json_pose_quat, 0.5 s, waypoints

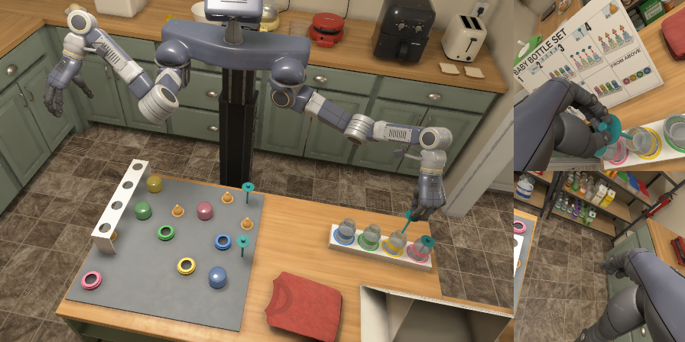R 400 -413 405, 0 0 -100, 91 -42 0, 96, tips 15 -12 123, 21 106 124, 4 106 125, -13 107 122, -28 104 102. L 457 668 239, 0 0 -100, -99 -16 0, 5, tips 14 -35 124, 25 -54 125, 7 -55 125, -10 -43 56, -22 -42 51. Base. Camera 1206 244 1113, -68 -7 -73, -17 98 7
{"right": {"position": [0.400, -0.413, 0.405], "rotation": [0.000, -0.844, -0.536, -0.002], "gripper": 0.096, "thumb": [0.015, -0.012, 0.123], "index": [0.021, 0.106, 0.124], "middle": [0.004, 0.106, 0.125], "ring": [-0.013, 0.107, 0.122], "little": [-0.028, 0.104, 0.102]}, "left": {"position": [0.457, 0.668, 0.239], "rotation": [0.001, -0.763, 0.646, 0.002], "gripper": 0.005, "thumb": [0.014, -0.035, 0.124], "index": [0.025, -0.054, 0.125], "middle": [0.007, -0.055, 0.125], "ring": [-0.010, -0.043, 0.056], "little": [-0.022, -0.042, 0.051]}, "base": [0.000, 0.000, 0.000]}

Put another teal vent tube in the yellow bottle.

{"right": {"rotation": [0.001, -0.844, -0.536, -0.002]}, "left": {"position": [0.458, 0.670, 0.189], "rotation": [-0.004, -0.763, 0.646, -0.001], "gripper": 0.000, "thumb": [0.016, -0.048, 0.120], "index": [0.022, -0.045, 0.122], "middle": [0.006, -0.051, 0.123], "ring": [-0.011, -0.044, 0.056], "little": [-0.021, -0.042, 0.051]}}
